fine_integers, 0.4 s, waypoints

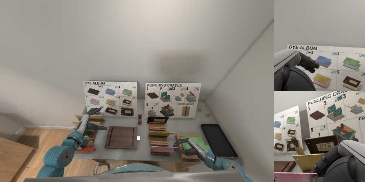R 224 -226 121, 4 86 -51, 100 -7 -4, 0, tips 15 39 124, 23 52 125, 6 52 125. L 360 192 230, 49 -60 -63, -87 -39 -31, 96, tips 15 12 123, 21 -106 124, 4 -106 125. Base. Camera 101 -2 715, 70 -2 -72, -3 -100 0
22421,-22643,12136,-16622,-15183,-9008,0,1526,3939,12362,2318,5195,12497,641,5163,12496,35994,19161,23017,21350,-15965,12351,9600,1514,1193,12311,2122,-10562,12426,407,-10615,12531,0,0,0

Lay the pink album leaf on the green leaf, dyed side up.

24742,-25359,15327,-17957,-11923,-5172,48,1720,5588,11787,2153,4269,12223,521,4277,12118,36015,19130,23015,21354,-15969,12343,9600,1513,1192,12312,2123,-10561,12426,407,-10614,12531,-12,-6,0
